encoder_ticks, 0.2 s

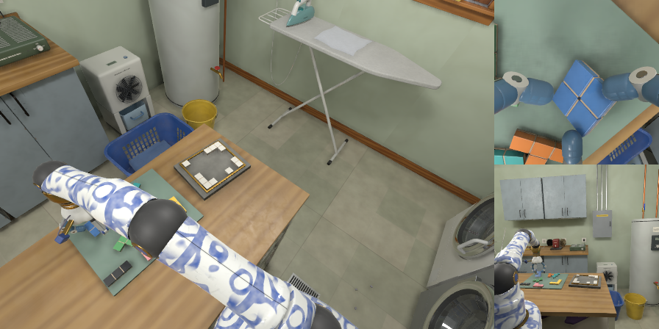R joints -10 62 0 50 0 68 6, 678 113 44, 0 0 -100, 100 7 0, 47, tips 0 -29 136, 30 13 134, -30 13 134. Torso joints 559. Base. Camera 175 130 805, 32 -52 -79, -78 -62 9
1931,2757,2047,2615,2051,2820,2121,47,0,-29,136,30,13,134,-30,13,134,559,0,0,2048

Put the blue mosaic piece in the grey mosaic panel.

1932,2792,2048,2558,2051,2841,2120,32,0,-29,136,19,11,130,-19,11,130,559,0,0,2048
